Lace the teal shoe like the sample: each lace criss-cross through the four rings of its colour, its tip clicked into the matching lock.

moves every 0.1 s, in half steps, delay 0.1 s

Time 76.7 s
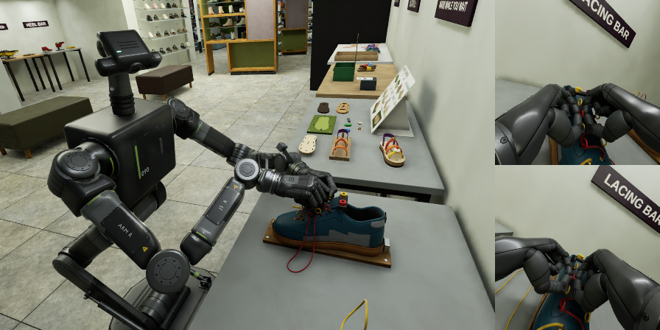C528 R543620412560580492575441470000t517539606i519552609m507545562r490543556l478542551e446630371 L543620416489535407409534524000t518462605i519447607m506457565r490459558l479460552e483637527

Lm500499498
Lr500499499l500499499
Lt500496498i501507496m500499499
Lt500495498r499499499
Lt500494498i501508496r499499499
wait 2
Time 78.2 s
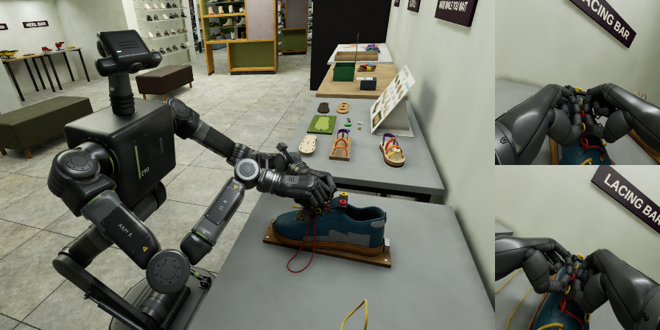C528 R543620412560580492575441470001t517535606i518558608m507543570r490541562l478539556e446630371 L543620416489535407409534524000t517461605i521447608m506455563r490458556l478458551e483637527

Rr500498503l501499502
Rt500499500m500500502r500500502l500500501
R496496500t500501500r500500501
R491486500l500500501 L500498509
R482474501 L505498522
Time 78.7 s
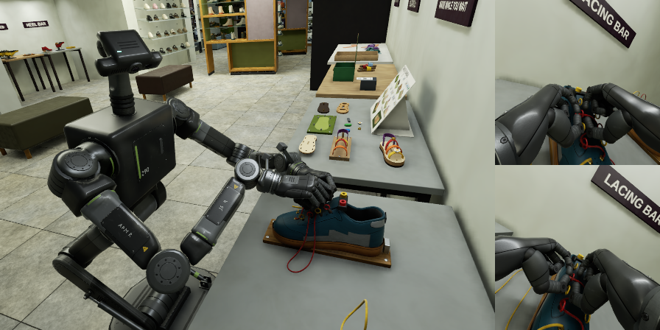C528 R543620412560580492575441470005t517532607i518561608m506543574r490540566l478539559e446630371 L543621416489535407409534524000t517461605i521447608m506455563r490458556l478458551e483637528

R478466498504498500500 L511492537503500496500t502496498i499507496
R477468492509494500500 L513486548505502493500
R479472479518488499500 L515476560511504487500t502498499i500504498
R482476467526484497500 L518468570515506482500t501498499i500503499l500500501
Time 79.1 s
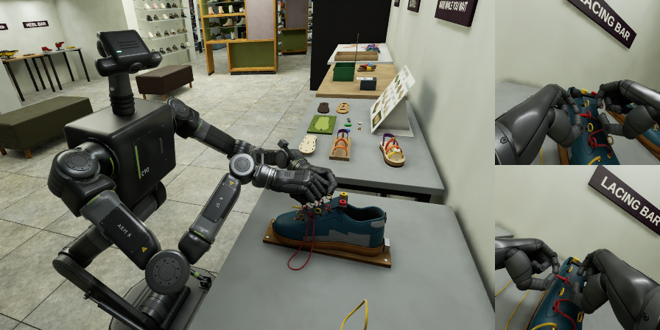C528 R539614412560580497576442469005t518533607i518562608m506543574r490540566l478539560e445629368 L546619424489537408410536525000t518462606i519448607m506455563r490458556l478458551e485632536

R484480454537480496500 L520454578521506477500m500500501r500500501
R484482450541476496500 L517440580525508475500m500500502
R484482447544474496500e440500437 L510424581529510470500t501496499i501504498r500500501
R484482447544472496500 L504410582532510466500
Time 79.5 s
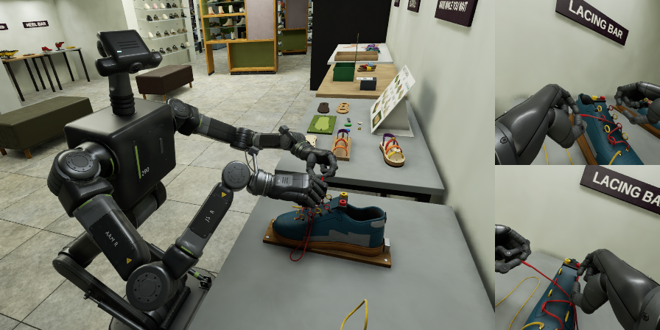C528 R537611405560576524579448467005t518533607i518562608m506543574r490540566l478539560e435631358 L550611439492552415418545535000t518463606i519447608m506456564r490458557l478458552e487620548

R486482446545472495500 L501398584533512466500t501496498i501505497
R487486448544474496500 L500394582535512465500t501495498m500500499
R487484448543474495500 L500394582535512465500t501495497i501506496r500500499
R486486450543474495500 L499396581534512463500t501494497r500499499l501500499
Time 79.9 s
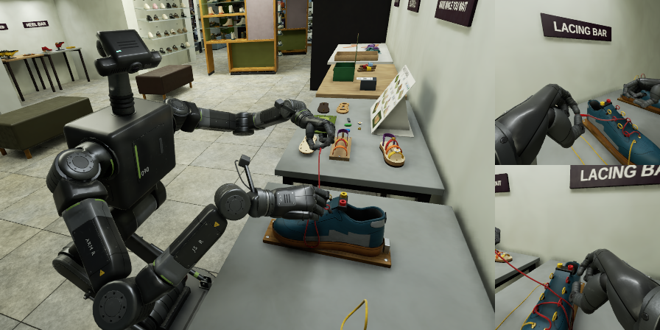C528 R534607396555563555584456468005t518533607i518562608m506543574r490540566l478539560e424628347 L551593456501571429432553552000t518462606i519447608m506455564r490458557l478458552e489606556

R490488462532482496500 L499396581535512465500m500499499
L497400577533510466500e509432513
R497496499 L499408573527508471500t501495498i501505497r500500499e506438511
L499420569521508477500t501497499i501504498
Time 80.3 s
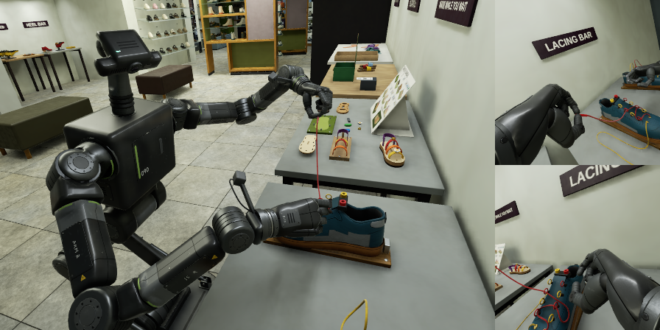C528 R533605390550551570586459469005t518533607i518562608m506543574r490540566l478539560e421627344 L551574472515583446450553568000t518462606i519448608m506455563r490457556l478458551e490593559

L502434561513506486500m500501501r500500501l500500501
L503448551508502493500
L502468533t500496498r500501501
hold
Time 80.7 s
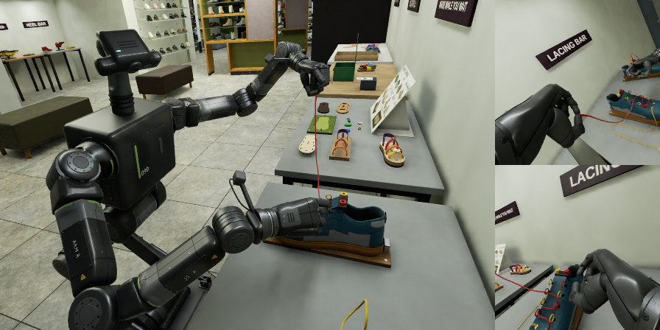C528 R533605390549551570586459469005t518533607i518562608m506543574r490540566l478539560e420627344 L553563484521586453456551574000t518463606i519448608m506455564r490457557l478458552e490587559

hold
hold
Lr500499500
Li501505497r500499499
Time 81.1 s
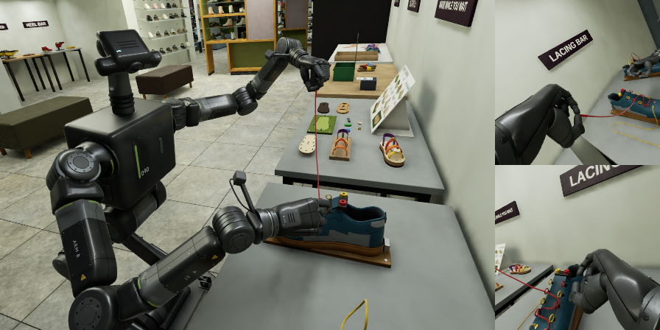C528 R533605390549551570586459469005t518533607i518562608m506543574r490540566l478539560e420627344 L553562485521586453456551574000t518462606i519448608m506456564r490458557l478458552e490587559

L501524490509502491500t501495498m500500499
L505566477520506478500l500500499
L507602464530510467500t501495497
L510612460535512465500
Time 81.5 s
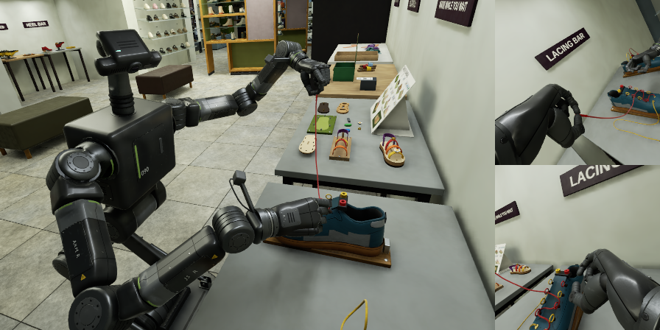C528 R533605390549551570586459469005t518533607i518562608m506543574r490540566l478539560e420627344 L554570482527587460462548579000t518462606i520448608m506456563r490457557l478458551e489591560

L510614460537512464500r500500499
L510614460536512462500
L508614461536512462500e495530498
L509614463536512462500
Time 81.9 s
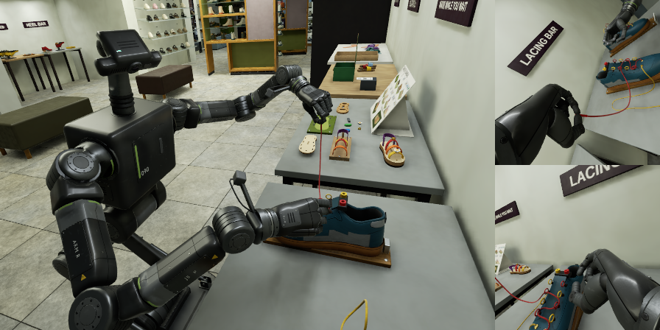C528 R533605390549551570586459469005t518533607i518562608m506543574r490540566l478539560e421627344 L557593476546586478480535592000t518462606i520448608m506456563r490457556l478458551e488598560

L511616462536512462500
L511614462536512462500
L506612465533512466500
L500610468530510467500
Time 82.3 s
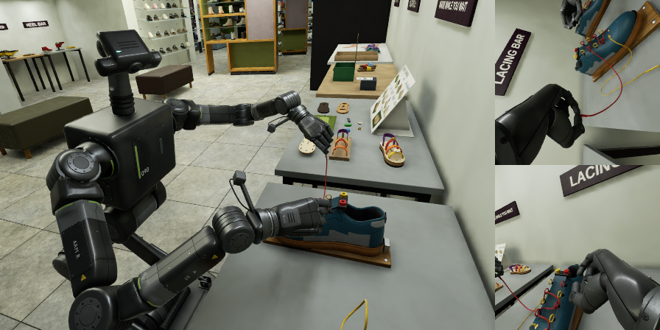C528 R533605390549551570586459469005t518533607i518562608m506543574r490540566l478539560e421627344 L561615469566575493494514599000t518462606i520448608m506456563r490457556l478458551e488605557

L481604474525508475500
L456594483515504482500
L437578494507502492500
L427566499
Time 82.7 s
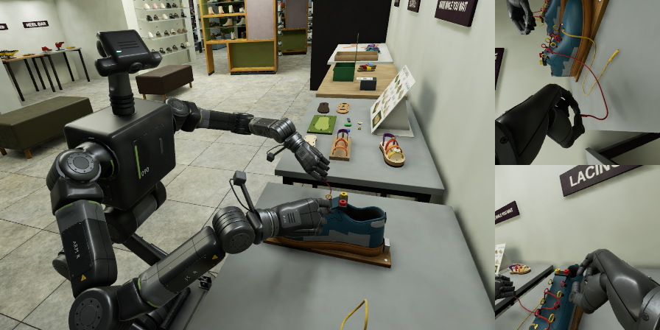C528 R533605390549551570586459469005t518533607i518562608m506543574r490540566l478539560e421627344 L556635465576565500499500600000t518462606i520448608m506456563r490457556l478458551e484614557

L429548500
L438534500
L450522500t501494497
L457516501
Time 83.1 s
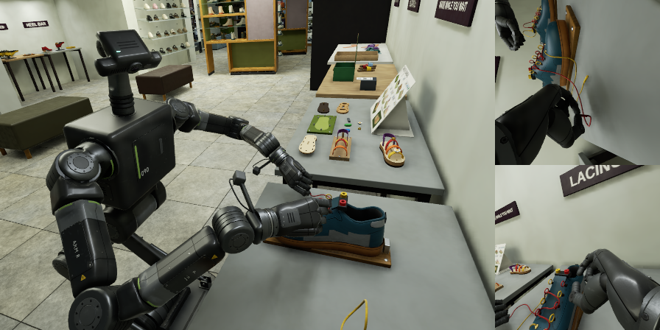C528 R533605390549551570586459469005t518533607i518562608m506543574r490540566l478539560e421627344 L544644465577564500500500600000t518462606i520448608m506456563r490457556l478458551e478618560

L470508500
L484502500t501496498m500499500
Li500504498m500500501r500500501l501500501
hold
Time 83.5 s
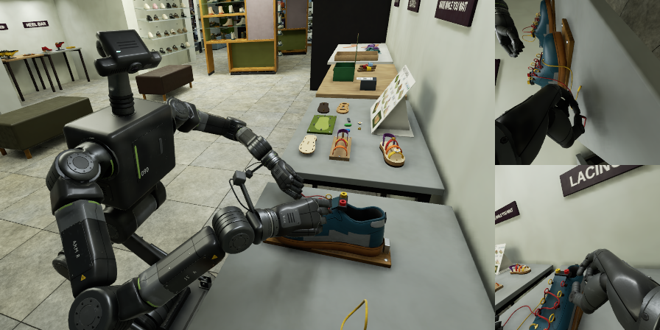C528 R533605390549551570586459469005t518533607i518562608m506543574r490540566l478539560e421627344 L539646465577564500500500600000t518462606i520448608m506455563r490457556l478458551e477619561

Lr500500502
Lt501497498m500500501l500500501
L500498500501500502500t500498499i500502499r500501500
L500498500501500506500t499500500i501500500m500500499r500500499l500500499
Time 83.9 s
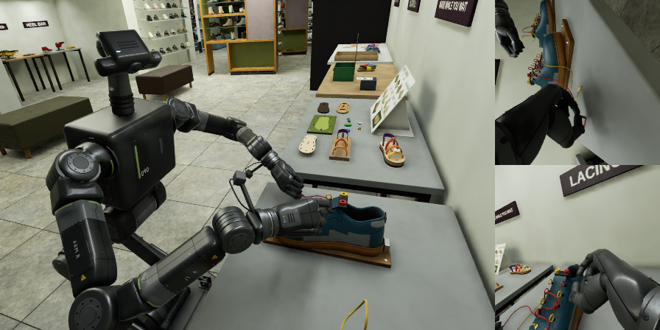C528 R533605390549551570586459469005t518533607i518562608m506543574r490540566l478539560e421627344 L539646465577564500500500600000t518463606i519448608m506456564r490457558l478458552e477619561

L503500501501500518500t500501500i500499500m500500499l500500499
L505502502499500535500t500502500i500498500
L508502502499500551500t501503500i500497500
L510500501499500560500t500504500i499496500m500500501l500500501
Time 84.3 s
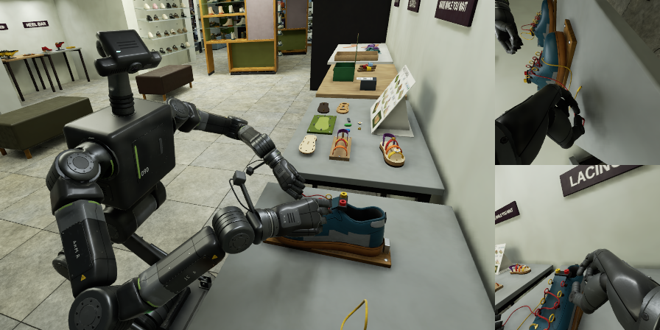C528 R533605390549551570586459469005t518533607i518562608m506543574r490540566l478539560e421627344 L539647465565576500500500600000t517464606i519446609m506456564r490457557l478458551e481615559

L512502500499500564500t500506501i499492499m500501505r500502503l500500503
L512504500500500566500t500503500m500500506r500503504l500501504
L512506500500500566500t500501500m500500506r500502506l501502505
L511506499499500564500m500500506l501501503
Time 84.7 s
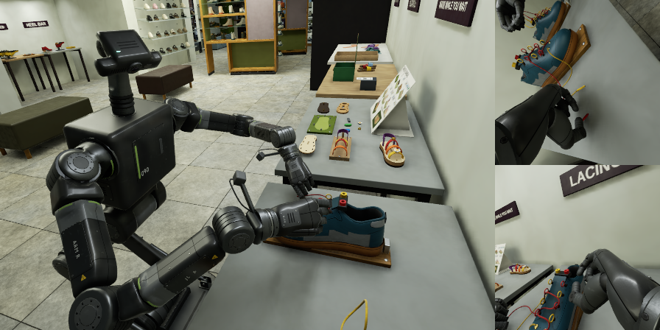C528 R533605390549551570586459469005t518533607i518562608m506543574r490540566l478539560e421627344 L541649465528596500500500600007t518469606i518438608m506456569r490460560l478459554e489612552

L506504499499500551500r500501503
L502500499r500500502l500500502
Lm500500501r500500502
hold
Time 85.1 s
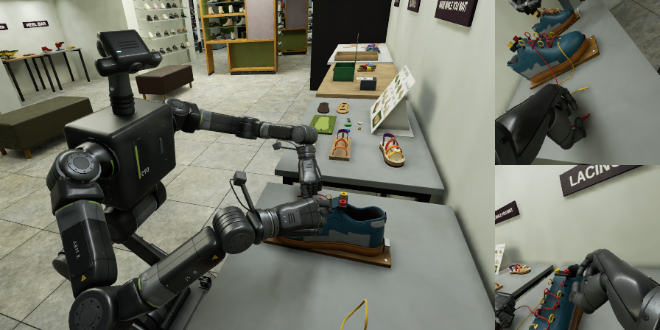C528 R533605390549551570586459469005t518533607i518562608m506543574r490540566l478539560e421627344 L541650465500600500500500600007t518468606i518437608m506456573r490460564l478460558e492612545

Lr500500502
Ll501501501
hold
L498498501501500502500
hold
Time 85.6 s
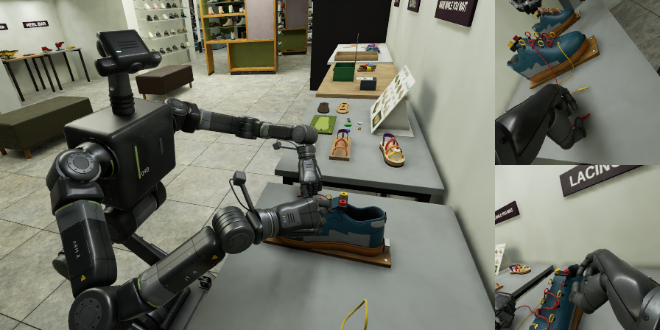C528 R533605390549551570586459469005t518533607i518562608m506543574r490540566l478539560e421627344 L541650465500600500500500600007t518468606i518437608m506456574r490460566l479461559e492612545

L497496499500500500500
hold
hold
L501498511500492500500
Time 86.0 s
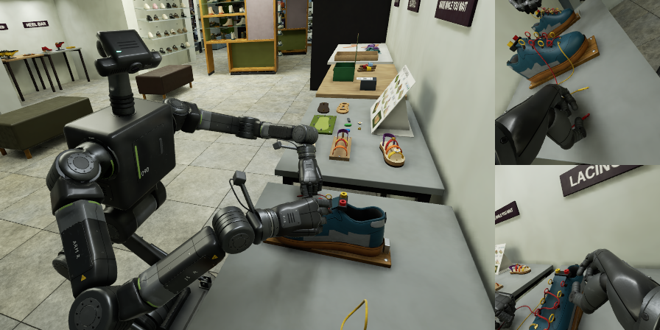C528 R533605390549551570586459469005t518533607i518562608m506543574r490540566l478539560e421627344 L541650465500600500500500600007t518468606i518437608m506456574r490460566l479461559e492612545

L504500516500486500500
L504504516499488498500
L500510509
L499508503500498500500
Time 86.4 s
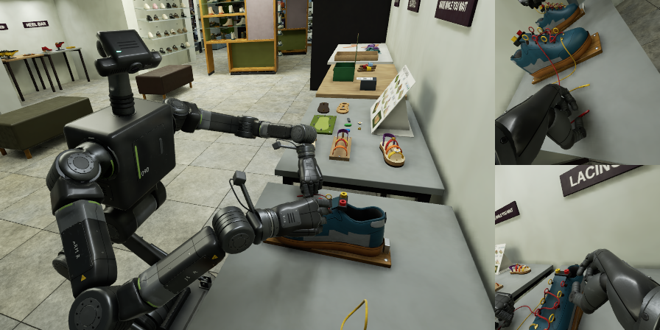C528 R533605390549551570586459469005t518533607i518562608m506543574r490540566l478539560e421627344 L542651467500600500493500600007t518468606i518437608m506456574r490460566l479461559e491612548

hold
hold
hold
Lt500495500i500504500
hold
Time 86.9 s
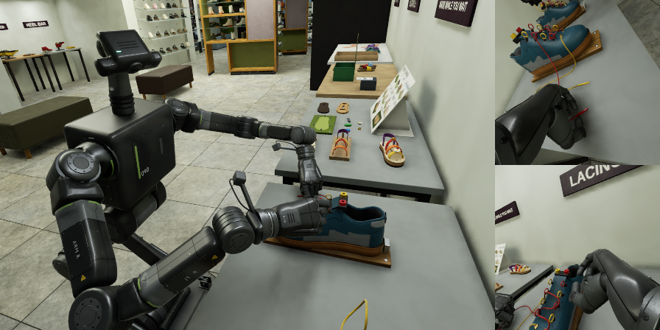C528 R533605390549551570586459469005t518533607i518562608m506543574r490540566l478539560e421627344 L542651467500600500492500600005t518468606i518438607m506456574r490460566l479461559e491613548

Li500504500
Li500504500
Lt500499500i500504500
Lt500499500i501504501
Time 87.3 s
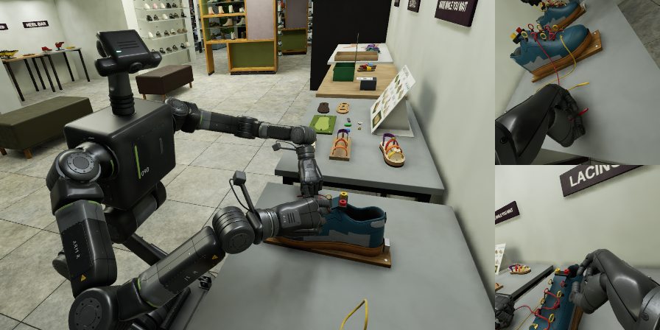C528 R533605390549551570586459469005t518533607i518562608m506543574r490540566l478539560e421627344 L542651467500600500492500600000t518463606i518443607m506456574r490460566l479461559e491613548

Lt500498500i501504500
Lt500497500i501504500
Lt500496500i500503500
Lt500501500i499500500
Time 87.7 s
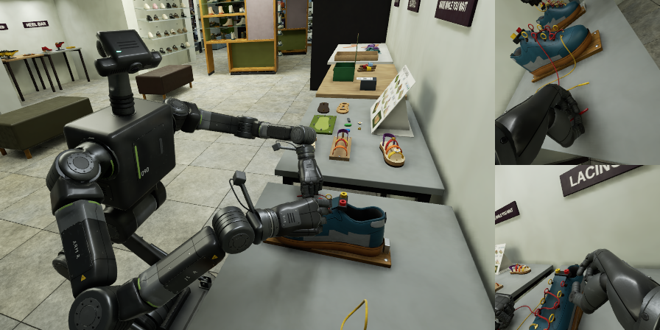C528 R533605390549551570586459469005t518533607i518562608m506543574r490540566l478539560e421627344 L542651467500600500492500600000t518462607i520447608m506456574r490460566l479461559e491612548

L498500501t500498498i500502498m500500499r500499499l500500499
Lt501495497i501506497m500500497r500500497l500500498
L498500501t501493497i501507497l501500497
Lm500500497r500500497
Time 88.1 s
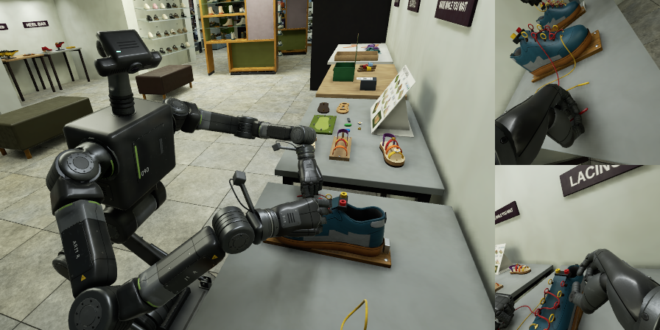C528 R533605390549551570586459469005t518533607i518562608m506543574r490540566l478539560e421627344 L542651467500600500492500600000t518461606i519447608m507456572r490460565l479461558e491613548

Lm500500497r500500497l501499497
Lm500500497r500500497
Lm500500497r500500497l500500498
Lm500500497r500500497l500500498
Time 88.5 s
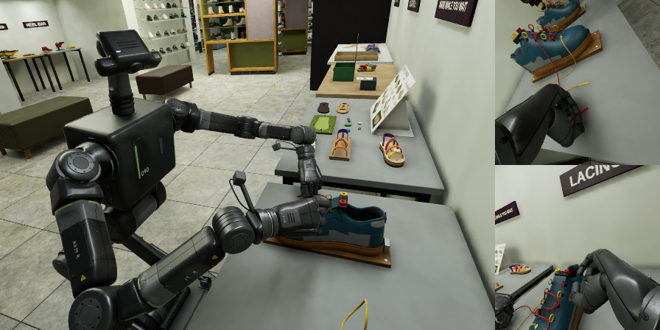C528 R533605390549551570586459469005t518533607i518562608m506543574r490540566l478539560e421627344 L542651467500600500492500600000t518461606i519448608m507456568r491460561l479460555e491613548

hold
R501502502503500501500 L498500501m500500497r500499497l500499498
R515524503518502499500 L497490499
R532546505531502499500 L498478496499496498500
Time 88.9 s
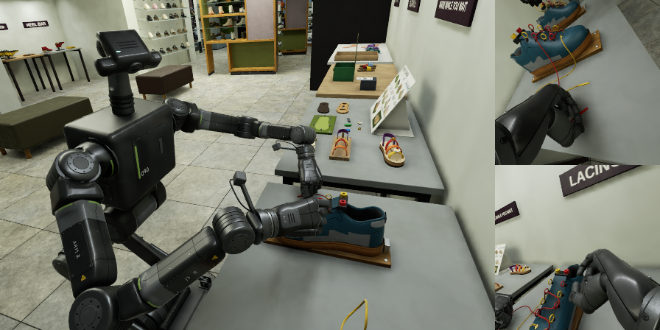C528 R534606390550549572586460467005t518533607i518562608m506543574r490540566l478539560e421628345 L542651467500600500492500600000t518461606i519448608m507456565r491460557l479460552e491612548

R538552511531502499500 L502464487493488495500t501493496m500499498r499499499l500499499
R532538517522502499500 L506454478487480493500
R524526523 L508444468481470490500
R521518525504500500500 L508438461475462488500r500498499
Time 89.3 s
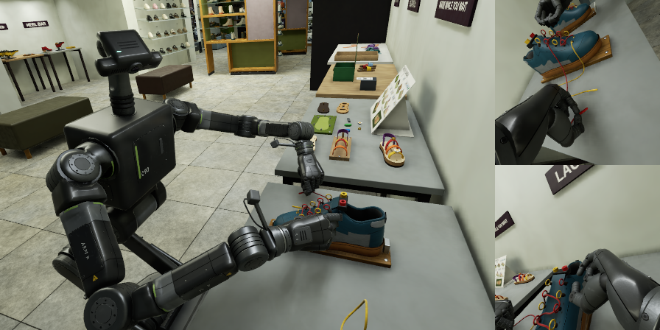C528 R541615394551536578585466461005t518533607i518562608m506543574r490540566l478539560e423634351 L543643463504600493480508598000t518461606i519448608m507455563r490459557l478459551e490611549

R512510518 L510436456473456488500
L508436452472456486500
L509434450470454487500
L509434450469454485500
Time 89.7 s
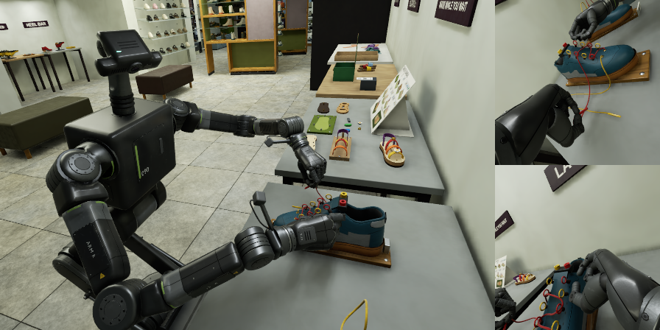C528 R543616396550536579586466461005t518533607i518562608m506543574r490540566l478539560e425634353 L546631454518596478455528585000t518461606i519448608m507455563r490457556l478459551e489612550

L509436450470454487500
L509436450470454487500
L509438450470452487500
L508440448471452484500
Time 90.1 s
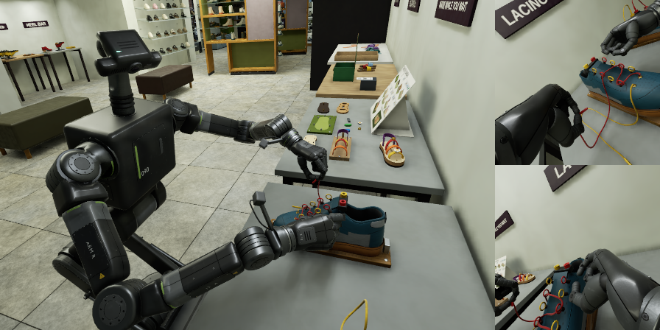C528 R543616396550536579585466461005t518533607i518562608m506543574r490540566l478539560e425634353 L549619444534588467435548560000t518461606i519448608m507455563r490457556l478459551e491619542

L501450444472454486500
L497464440472454486500
L487484434472454486500
L478500427473456485500e475558381
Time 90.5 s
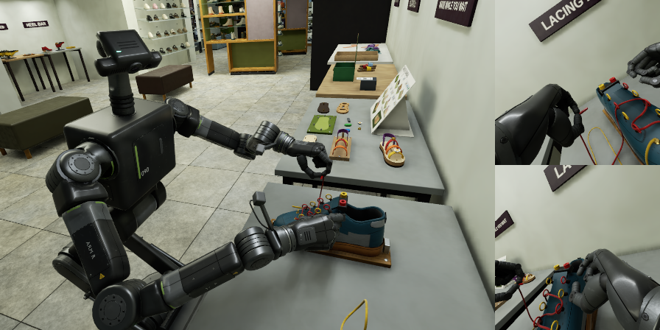C528 R543616396550536579585466461005t518533607i518562608m506543574r490540566l478539560e425634353 L549611432552577464427562527000t518461606i519448608m507455563r490457556l478459551e490630523

L473510426477460488500e471548386
L475512429481466490500e472536395
L481512437487478493500e476522415
L489510447493488495500e485510440
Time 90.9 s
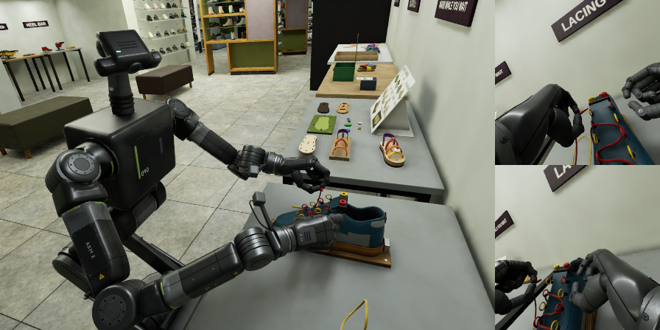C528 R542616396550536579585466461005t518533607i518562608m506543574r490540566l478539560e425635353 L545613418565569467428569502000t518461606i519448608m507455563r490457556l478459551e485637502

L495510462
L499510473499498498500
L502506487
hold
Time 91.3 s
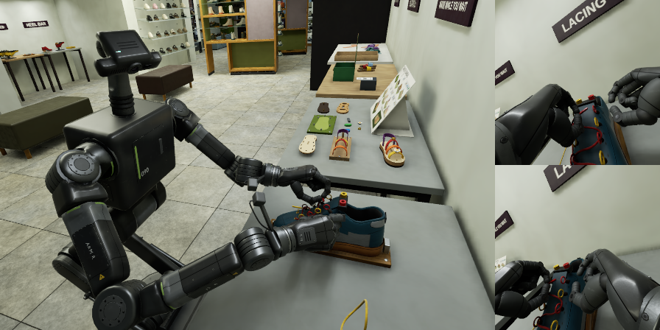C528 R542616396550536579585466461005t518533607i518562608m506543574r490540566l478539560e425635353 L545615412567567468429570499000t518461606i519448608m507455563r490457556l478459551e484637497

hold
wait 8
R499496503 L500496504
hold
L500498504
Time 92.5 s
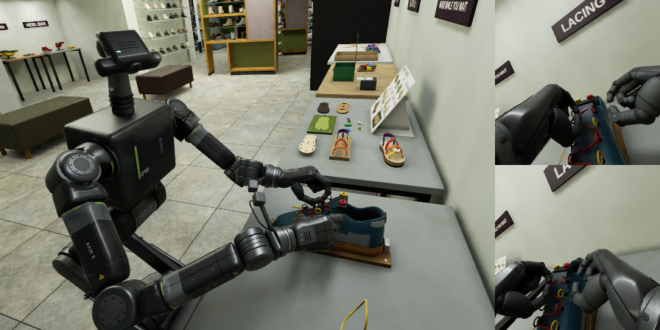C528 R543616396550536579585466461005t518533607i518562608m506543574r490540566l478539560e425634353 L545615412566567468429570499000t518461606i519448608m507455563r490457556l478459551e484637497

hold
hold
hold
R500496509 L500500500502504499500
R502496517 L503504496504506498500
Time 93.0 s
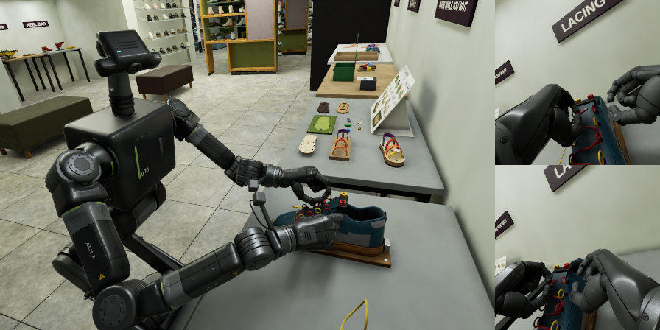C528 R543616396550536579585466461005t518533607i518562608m506543574r490540566l478539560e425635353 L545616412566567468429570500000t518461606i519448608m507455563r490457556l478459551e484638497

R503496521 L504506495505508497500
R503496519 L503506494508510498500
R502496517 L502500492508514498500
R502496517502500499500 L500496488510516497500
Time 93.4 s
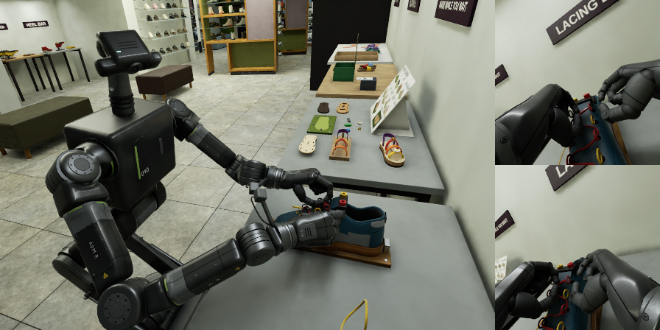C528 R544616399550535579585466461005t518533607i518562608m506543574r490540566l478539560e427635356 L546617410565568466430571508000t518461606i519448608m507455563r490457556l478459551e485637499

R502496515 L499494487509518495500
R503498514 L497494486511518494500
R502498512 L497494486511518496500
R502498512 L497494486511518496500
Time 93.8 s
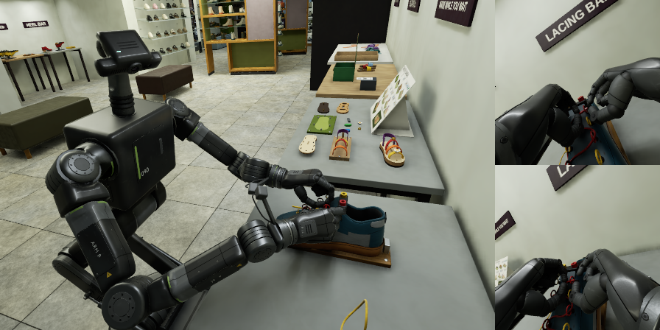C528 R544616402550535579585466460005t518533607i518562608m506543574r490540566l478539560e428636357 L546616407563569464434572523000t518461606i519448608m507455563r490457556l478459551e488634501

hold
L498496496502506499500
hold
L499496503500500500500
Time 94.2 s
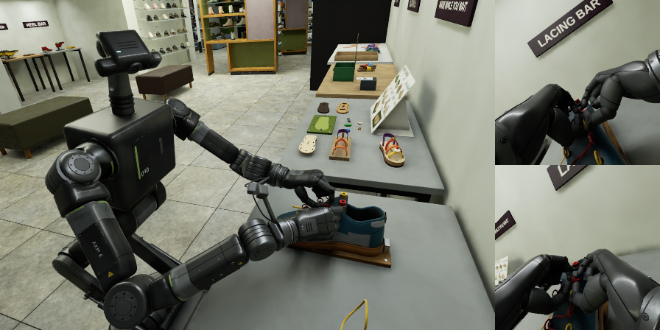C528 R545616402550535579585466460004t517533606i518562608m506543574r490540566l478539560e428637358 L546616405562569463436572527000t518461606i519448608m507455563r490457556l478459551e489633502

L499498503
Rt500499500i500495500
hold
hold
Ri500495500
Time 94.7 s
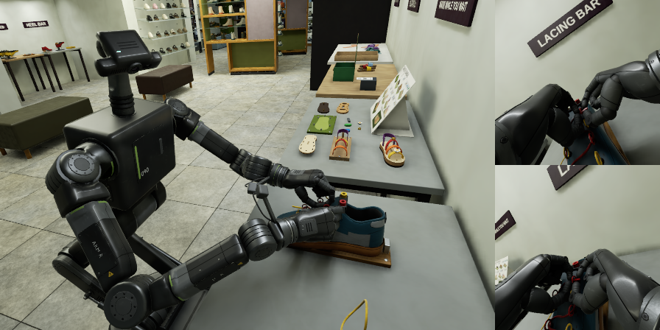C528 R545616402551535579585466460003t517532606i518557608m506543574r490540566l478539560e428637358 L546616405562569463436572527000t518461606i519448608m507455563r490457556l478459551e489633502

R499496503i500497500
Rt501503499i501498499m500500499
Rt501504498i501497497m500500497r500500498l501501498
Rr500500497
Rt500504499i500497499m500500497l501500497
Rt500504499i500497499m500500497r500500497l500500498
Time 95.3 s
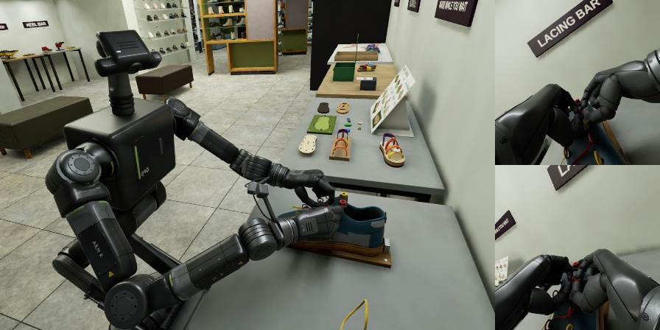C528 R545616403550535579585466460000t518535605i519554606m506543571r490540564l479540558e428636358 L546616406562569463436572527000t518461606i519448608m507455563r490457556l478459551e489633502

Rt500504499i500497499m500500497r500500497l500500498
Rt500502500i500498500m500500497l500500498
Rm500500497r500500497l501501498
Rl500501498
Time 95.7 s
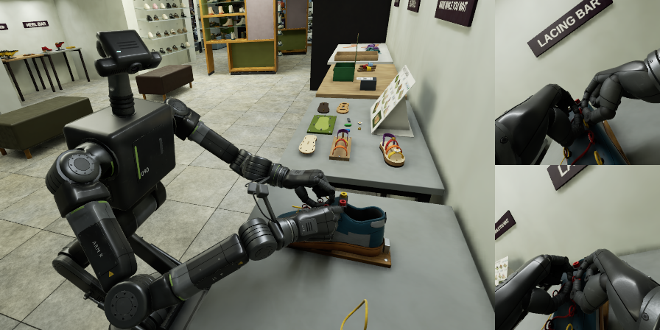C528 R545616403551535579585466460000t518537605i519553607m506543567r490540561l479540555e428636358 L546616405562569463436572527000t518461606i519448608m507455563r490457556l478459551e489633502

Rt500503499i500498499m500501498r500501498
Rl500501499
Rr500501499
Rr500501499
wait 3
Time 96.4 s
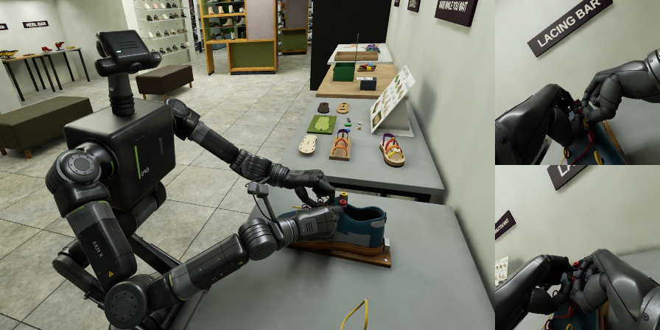C528 R545616403550535579585466460000t518537605i519553607m506544565r490542558l479541553e428636358 L546616405562569463436572527000t518461606i519448608m507455563r490457556l478459551e489633502

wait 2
Lt500494497i501505497m500500501r500500501
Lt500499498i500500498m500501505r500502503l500501501
Lt500504500i499493499r500502505l501502506
Lt500506501i499491500m500501506r500502508l500502505
Lt500506501i499492501
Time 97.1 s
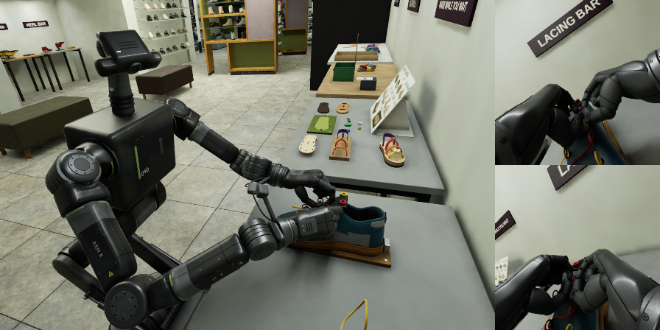C528 R545616403550535579585466460000t517537605i519553607m506544565r490542558l479541553e428636358 L546616405562569463436572527000t518464606i518442607m507456568r490459561l479461556e489633502

Lr500500504l500500502
Li500499500m499500505r500500502
Ll500500502
R495498496 L496490505i500501500m500500502l500500502
